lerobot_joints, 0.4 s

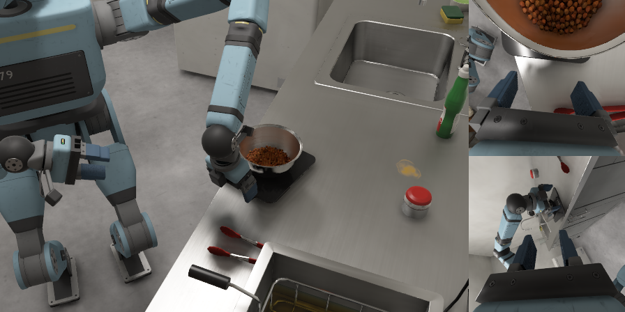R joints 77 25 -78 109 -103 30 -85, 532 101 205, 17 92 -34, -6 -34 -94, 42. L joints -55 140 31 101 108 -68 158, 577 392 67, -11 24 -96, 90 43 0, 94. Torso joints 278. Camera 1401 61 956, -69 28 -67, 38 92 -1
{"right_j1.pos": 77.2, "right_j2.pos": 25.5, "right_j3.pos": -78.4, "right_j4.pos": 109.5, "right_j5.pos": -103.3, "right_j6.pos": 29.5, "right_j7.pos": -85.4, "right_grip.pos": 45, "left_j1.pos": -54.6, "left_j2.pos": 140.4, "left_j3.pos": 31.0, "left_j4.pos": 101.1, "left_j5.pos": 107.6, "left_j6.pos": -68.1, "left_j7.pos": 158.1, "left_grip.pos": 100, "t1.pos": 278.1}

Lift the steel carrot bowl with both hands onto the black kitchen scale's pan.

{"right_j1.pos": 77.2, "right_j2.pos": 25.5, "right_j3.pos": -78.4, "right_j4.pos": 109.5, "right_j5.pos": -103.3, "right_j6.pos": 29.5, "right_j7.pos": -85.5, "right_grip.pos": 45, "left_j1.pos": -56.2, "left_j2.pos": 140.6, "left_j3.pos": 30.6, "left_j4.pos": 100.4, "left_j5.pos": 107.9, "left_j6.pos": -66.7, "left_j7.pos": 160.5, "left_grip.pos": 100, "t1.pos": 278.1}
